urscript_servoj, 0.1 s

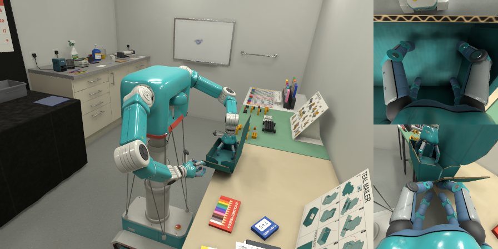R joints 41 70 -100 121 76 35 89, 322 -166 838, 49 85 -17, 72 -51 -47, 20, tips 0 -17 123, 16 0 123, 0 17 123, -16 0 123. L joints 63 31 -75 97 67 -83 29, 408 92 795, 0 0 -100, -66 75 0, 100, tips 0 57 123, 57 0 123, 0 -57 123, -57 0 123. Torso joints 445. Base. Camera 544 -1134 1511, -28 87 -41, 94 33 5
servoj([0.7105, 1.2246, -1.7475, 2.1049, 1.3245, 0.6163, 1.5502]) # right
rq_move(214) # right
set_thumb([0.000, -0.017, 0.123]) # right
set_index([0.016, 0.000, 0.123]) # right
set_middle([0.000, 0.017, 0.123]) # right
set_ring([-0.016, 0.000, 0.123]) # right
servoj([1.1005, 0.5441, -1.3081, 1.6957, 1.1682, -1.4516, 0.5022]) # left
rq_move(52) # left
set_thumb([0.000, 0.057, 0.123]) # left
set_index([0.057, 0.000, 0.123]) # left
set_middle([0.000, -0.057, 0.123]) # left
set_ring([-0.057, 0.000, 0.123]) # left
set_torso([0.445])
set_base([0.000, 0.000, 0.0000])

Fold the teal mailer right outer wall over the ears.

servoj([0.7144, 1.2232, -1.7488, 2.1024, 1.3183, 0.6148, 1.5582]) # right
set_index([0.017, 0.000, 0.123]) # right
servoj([1.0934, 0.5371, -1.3208, 1.6823, 1.1558, -1.4472, 0.5034]) # left
rq_move(53) # left
set_index([0.053, 0.000, 0.124]) # left
set_ring([-0.056, 0.000, 0.124]) # left
